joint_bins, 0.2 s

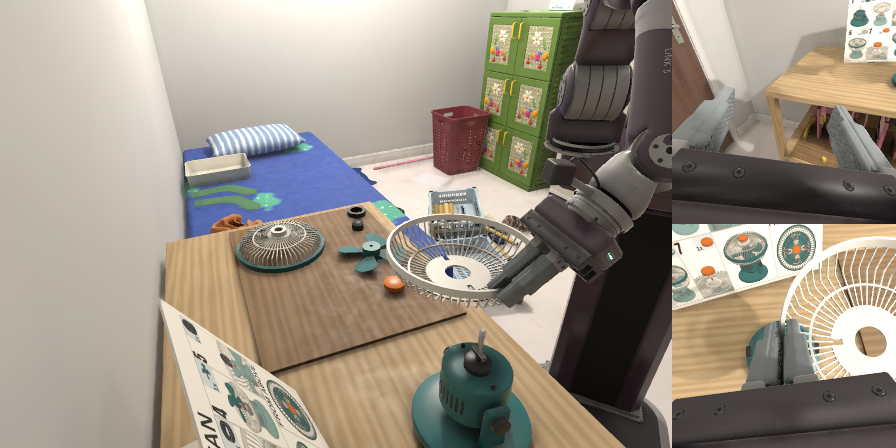R joints -11 14 48 84 -82 40 -61, 537 -240 239, 48 -56 -68, -66 -74 14, 9. L joints 64 47 63 114 -77 -97 119, 318 222 180, 97 -21 -7, -22 -93 -30, 94. Torso joints 770. Base. Camera 983 -205 564, -75 -46 -48, -50 87 -5

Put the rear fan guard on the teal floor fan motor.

120 162 102 101 154 136 99 1 128 128 128 128 128 128 128 255 128 128 128 128
